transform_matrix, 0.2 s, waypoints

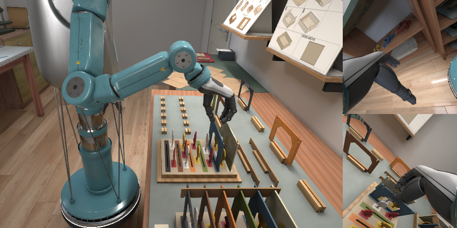R 332 -562 994, 9 -5 -99, 94 -32 10, 15, tips 15 32 124, 21 62 126, 4 62 126. L 144 310 581, -1 0 -100, -100 0 1, 96, tips 15 12 123, 21 -106 124, 4 -106 125. Base. Camera -38 -1019 1317, 37 79 -49, 92 -40 5
right matrix: 0.327 0.941 0.090 0.332 0.945 -0.323 -0.051 -0.562 -0.019 0.102 -0.995 0.994; gripper: 0.015; thumb: 0.015 0.032 0.124; index: 0.021 0.062 0.126; middle: 0.004 0.062 0.126
left matrix: -0.001 -1.000 -0.011 0.144 -1.000 0.001 0.000 0.310 0.000 0.011 -1.000 0.581; gripper: 0.096; thumb: 0.015 0.012 0.123; index: 0.021 -0.106 0.124; middle: 0.004 -0.106 0.125
base: 0.000 0.000 0.000

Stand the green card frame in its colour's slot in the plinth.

right matrix: 0.327 0.941 0.090 0.361 0.945 -0.323 -0.052 -0.517 -0.019 0.102 -0.995 1.004
left matrix: 0.000 -1.000 0.000 0.144 -1.000 0.000 0.000 0.310 0.000 0.000 -1.000 0.581
base: 0.000 -0.001 0.000
